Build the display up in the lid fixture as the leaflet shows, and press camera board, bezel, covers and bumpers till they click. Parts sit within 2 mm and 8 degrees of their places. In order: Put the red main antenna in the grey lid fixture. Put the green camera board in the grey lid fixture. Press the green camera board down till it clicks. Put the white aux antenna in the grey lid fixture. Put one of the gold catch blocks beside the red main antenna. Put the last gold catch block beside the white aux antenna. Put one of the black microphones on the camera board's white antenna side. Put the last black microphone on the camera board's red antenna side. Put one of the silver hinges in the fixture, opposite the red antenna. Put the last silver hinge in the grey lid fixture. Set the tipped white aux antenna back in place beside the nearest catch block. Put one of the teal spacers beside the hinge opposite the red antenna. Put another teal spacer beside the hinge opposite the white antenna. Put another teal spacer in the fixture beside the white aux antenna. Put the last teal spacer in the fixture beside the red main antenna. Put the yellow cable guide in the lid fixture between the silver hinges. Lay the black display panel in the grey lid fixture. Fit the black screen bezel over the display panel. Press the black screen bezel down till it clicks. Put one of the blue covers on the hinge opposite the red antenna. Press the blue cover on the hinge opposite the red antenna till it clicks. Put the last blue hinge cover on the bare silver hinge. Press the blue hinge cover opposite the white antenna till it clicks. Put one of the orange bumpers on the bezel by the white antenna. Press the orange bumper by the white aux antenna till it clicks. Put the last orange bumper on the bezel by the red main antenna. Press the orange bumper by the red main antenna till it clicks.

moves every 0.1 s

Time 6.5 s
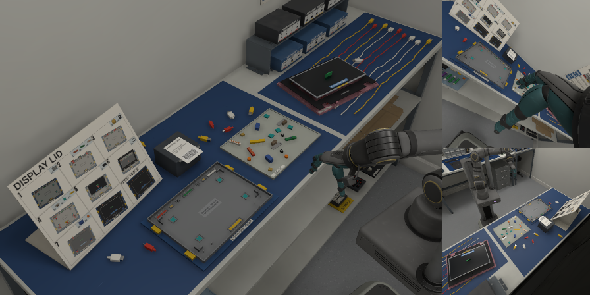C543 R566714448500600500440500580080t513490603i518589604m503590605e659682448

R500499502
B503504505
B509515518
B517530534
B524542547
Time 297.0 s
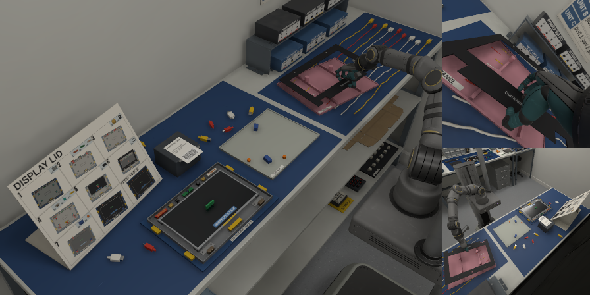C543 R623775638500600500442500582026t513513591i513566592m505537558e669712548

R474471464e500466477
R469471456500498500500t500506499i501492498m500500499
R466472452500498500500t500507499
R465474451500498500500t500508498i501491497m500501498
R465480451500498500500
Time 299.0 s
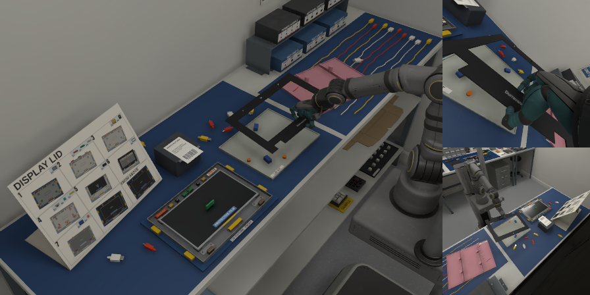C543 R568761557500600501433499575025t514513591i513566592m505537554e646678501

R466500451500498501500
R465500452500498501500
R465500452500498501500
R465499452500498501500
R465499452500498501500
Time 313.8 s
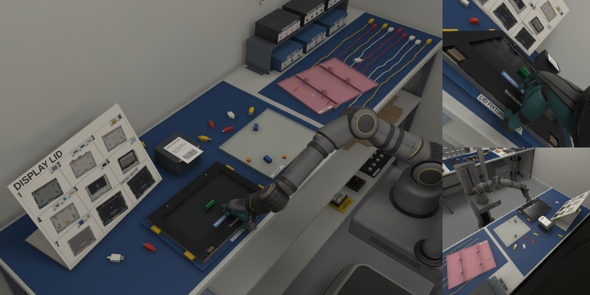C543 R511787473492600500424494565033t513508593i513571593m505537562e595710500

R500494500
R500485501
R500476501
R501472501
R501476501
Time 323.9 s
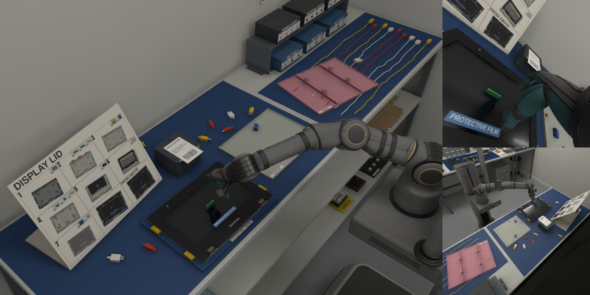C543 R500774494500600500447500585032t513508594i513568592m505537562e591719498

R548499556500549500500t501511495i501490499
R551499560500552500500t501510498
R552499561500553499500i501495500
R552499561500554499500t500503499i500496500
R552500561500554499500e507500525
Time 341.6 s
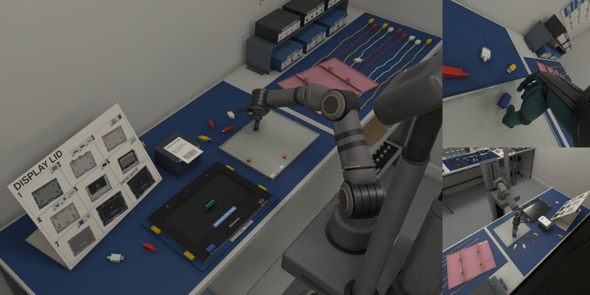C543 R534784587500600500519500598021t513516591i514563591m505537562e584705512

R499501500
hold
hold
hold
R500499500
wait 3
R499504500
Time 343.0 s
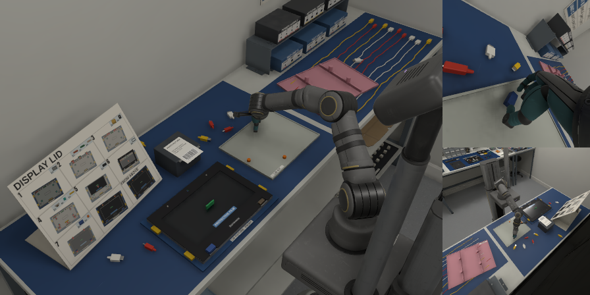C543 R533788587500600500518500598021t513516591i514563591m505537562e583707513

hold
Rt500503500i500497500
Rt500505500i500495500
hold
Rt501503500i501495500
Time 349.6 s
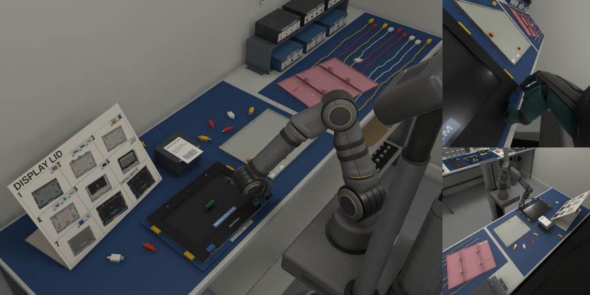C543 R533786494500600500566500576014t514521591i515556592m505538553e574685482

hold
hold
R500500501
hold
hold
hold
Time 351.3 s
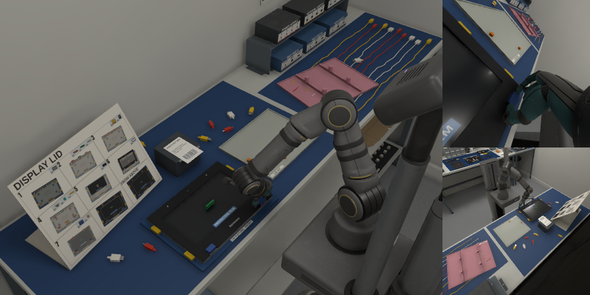C543 R533786494500600500566500576018t514518591i514559592m505538553e574685482

Rm500499504
Rt500500499m500500505
Rm500500505
Rm500500505
R500497501t499501500m500500504
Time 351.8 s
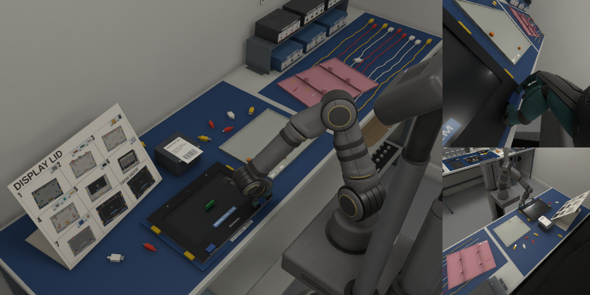C543 R533786494500600500566500576019t514517590i514561592m505537559e574685482

R501494500t500503500i501496500m500499504
Rt500507500i501495500
Rt501505500i501495500
Rt500503500i500495500
Rt500501500i500495500
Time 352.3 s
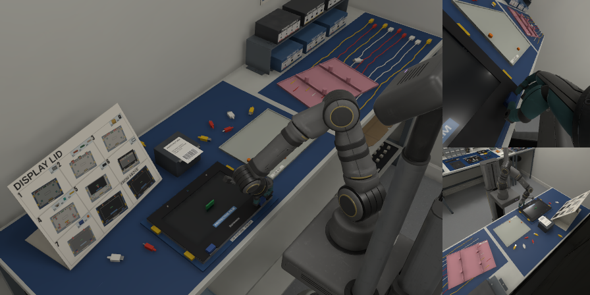C543 R533784494500600500565500576010t515522590i515555592m505536562e575684481

R501499501t500501500
Rt500502500
Rt500504500
R501501500t500500499i500499499
R501504500t500502498i501496498m500500498
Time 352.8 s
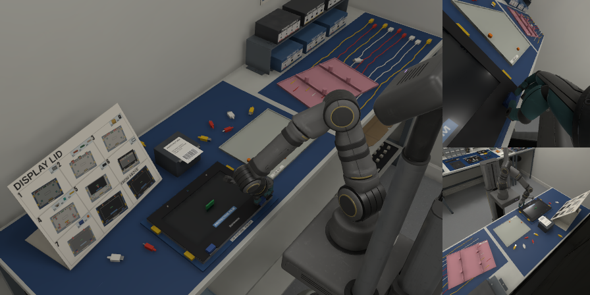C543 R533784494500600500566500576006t514525590i515552592m506536562e575684481

R501508500t500499500i500500499m500501500
R500511501t500502500i500498500m500500499
R500512501t500504499i500497499m500500498
R500513501t501505499i501496499
R500513501m500500497
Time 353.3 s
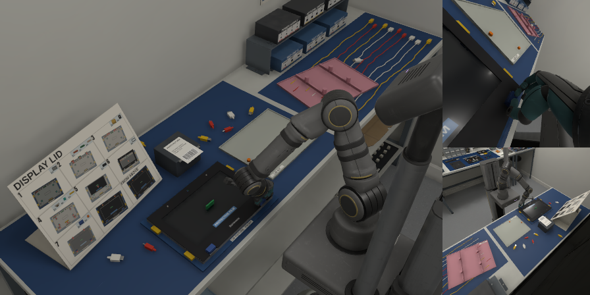C543 R533786494499600500566500576001t514529587i516547588m506536560e574685482

Rm500500497
R499511500499499499500i500499502
hold
Rm500500497
hold
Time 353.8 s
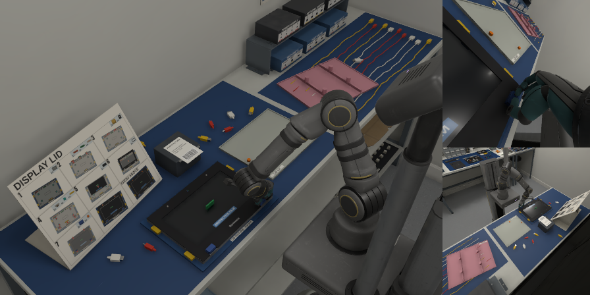C543 R534786494500600501565500576000t514529586i516547587m506536557e573685482

hold
R499508501m500501498
R499504501
R499500501
R499496500
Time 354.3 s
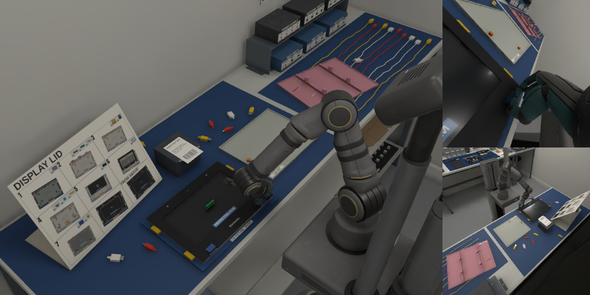C543 R534786494500600500565500576000t515530587i516547588m506537553e574685482

R499493500i499500502m500501499
R500490500t500500501i499502501
R500488504500499500500t500499501i499502501m500500501
R500487510500498500500t499496502i499505502m500499504
R497489522500494500500t499494502i499506502m500499508
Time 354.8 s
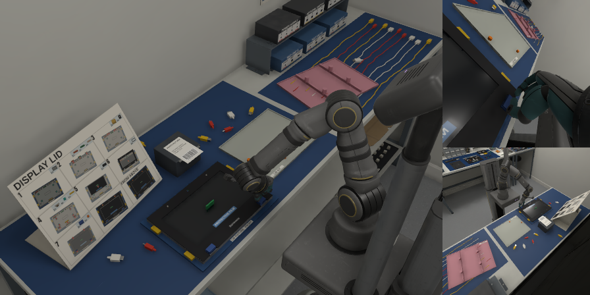C543 R533782495500600500564500577002t515529589i515550591m506537555e576683479

R495493536500490500500t499494501i499506501
R493497551500485500500t500496501m500500505
R491499564500481500500m500500503e508503515
R491500571500478500500e508505520
R490500575500477500500e508507523
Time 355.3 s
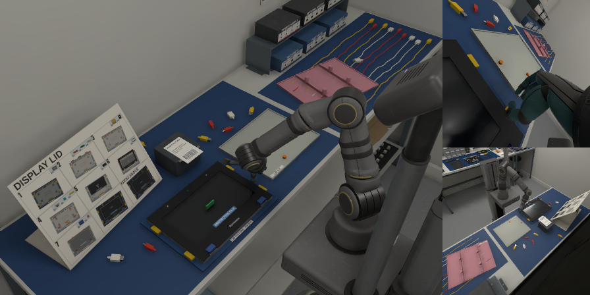C543 R530781518501600499544500590009t514524591i514555591m506537562e579684483

R491500572501478501500e507508523
R491501568501480501500
R493504557501483501500
R494508543501487500500
R497510527501492500500
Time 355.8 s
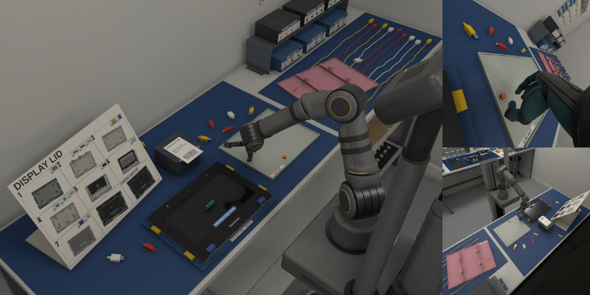C543 R526782542501600500521500598009t515524591i514555591m506537562e581687492

R498510513
R499507505500498501500
hold
hold
hold
R500501500
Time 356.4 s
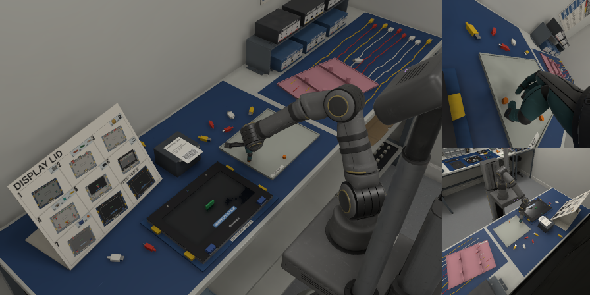C543 R526785544500600500518500598009t515524591i514555591m506537562e581689495

R499506500
R499511500
R498516500
R498516501
R498512500
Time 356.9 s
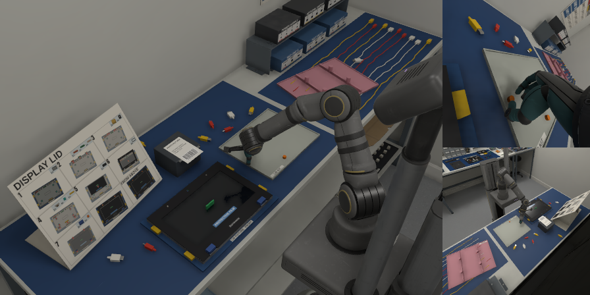C543 R525790544500600500518500598009t515524591i514555591m506537562e579691497

hold
R500502500
Rt500503500i500497500
Rt500505500i500495500
hold
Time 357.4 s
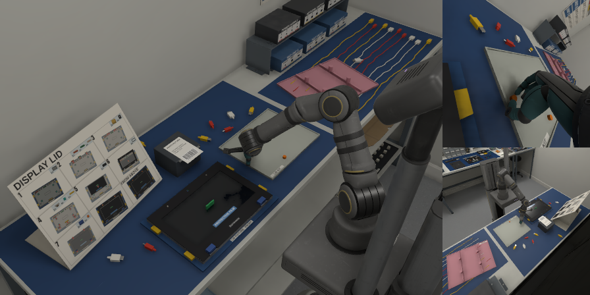C543 R525791544500600500518500598005t515527591i515552592m506537562e578692498

Ri501495500
Ri501495500
Rt500499500i500497500
Rt500499499i500499499
Rt500502498i500498498m500500498
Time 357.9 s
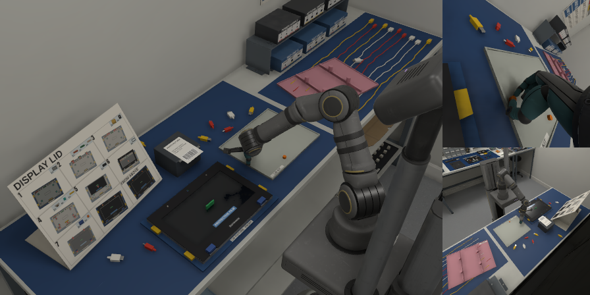C543 R525790544500600500518500598003t514527591i515548592m506537562e579692498

Rt501502498m500500497
Rt501504499i501496499
Rt501505499m500500497
Rt501505498i501495498m500500497
Rt501506498
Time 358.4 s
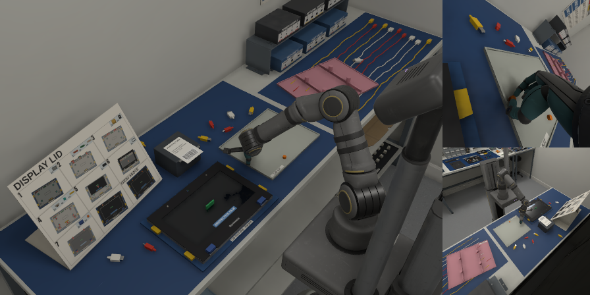C543 R525790544500600500518500598002t515527590i516548592m506537558e579692497

Rt501507497i501494497m500500497
hold
hold
R500497501m500500498
R499493500500501500500
R495485498500502500500
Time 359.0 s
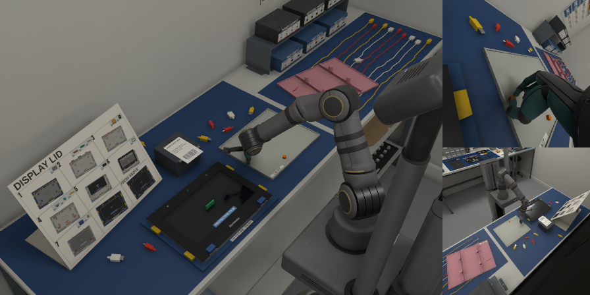C543 R525789544500600500518500598002t515528591i516548592m506537554e579692497

R489479494500505500500m500501499
R477477487500510500500
R464479480500516500500e478511502
R450486472500521499500e463522507
R441492467500524499500e451532507
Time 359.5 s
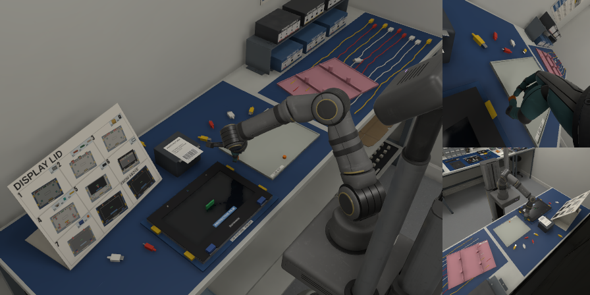C543 R512781537500600500537500593002t515528591i516548592m506538553e573693496

R438497464500525500500e443539502
R440500465500525500500e443543495
R450501470500521500500e451541491
R462501478500516500500
R478501487500510500500
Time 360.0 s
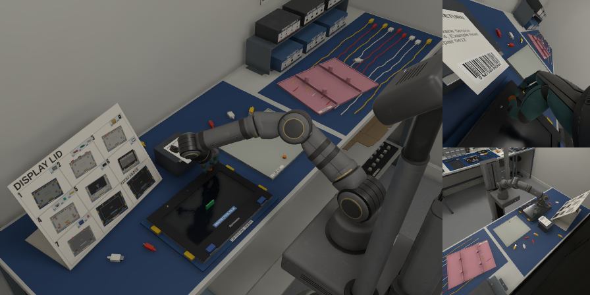C543 R491781524501600500563500578002t515528591i516548592m506538553e552710495

R489501494
hold
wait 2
R500501499
R500503498
R500507498
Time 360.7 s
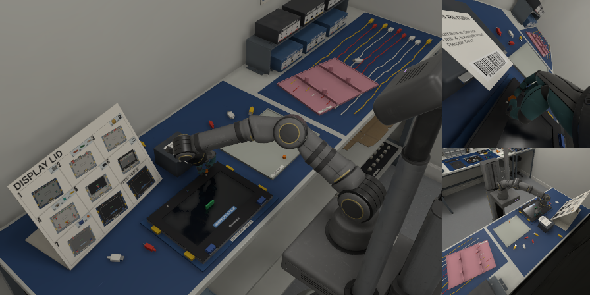C543 R489782522501600500565500576002t515528591i516548592m506538553e548713493

R501508499
R501506500500501500500
R501503500
hold
hold
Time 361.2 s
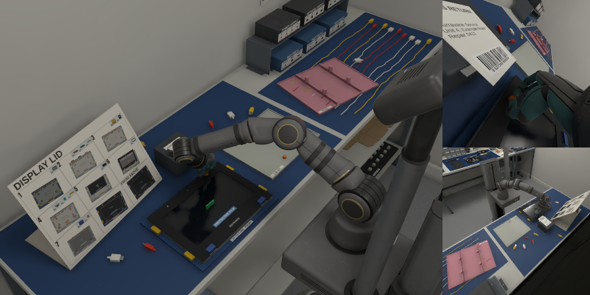C543 R489784522501600500566500575002t515528591i516548592m506538553e548714493

hold
R500501501
R500503501
R501504501
R501504501
hold
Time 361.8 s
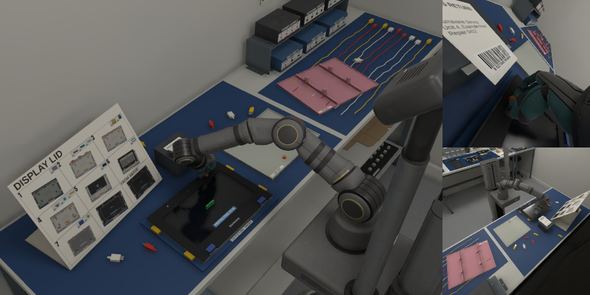C543 R489785522501600500566500575002t515528591i516548592m506538553e548714494

hold
Rt501505498i501495498
Rt500502499i500498499
Rt500499500i500501500
Rt500498500i500502500
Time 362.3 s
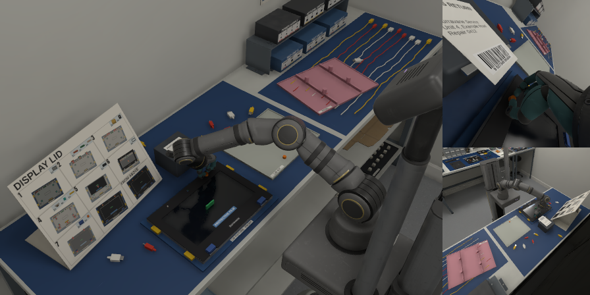C543 R489785522501600500566500575003t515527590i516548591m506538553e548714494

Rt500497500i500503500
Rt500497500i500503500
Ri499504500m500500501
Rt500499500m500499504
Rm500498506
